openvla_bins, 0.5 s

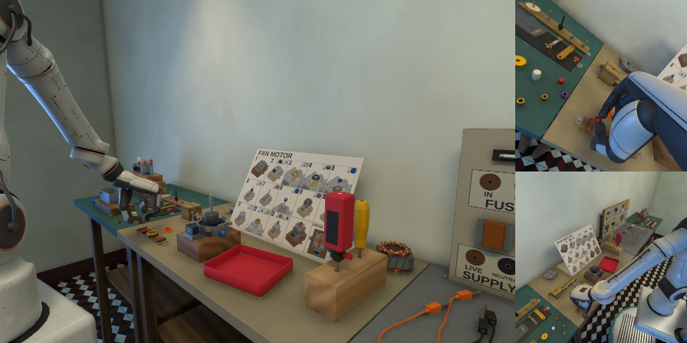R -376 169 1009, 4 98 19, 75 -16 65, 0, tips 24 50 155, 26 82 157, 9 62 97, -14 58 86, -30 57 78. Base. Camera 366, -1 -99 -17

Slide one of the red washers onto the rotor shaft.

188 89 87 128 159 133 0 128 128 128 128 128 128 128 128 128 128 128 128 128 128 128 128 128 128
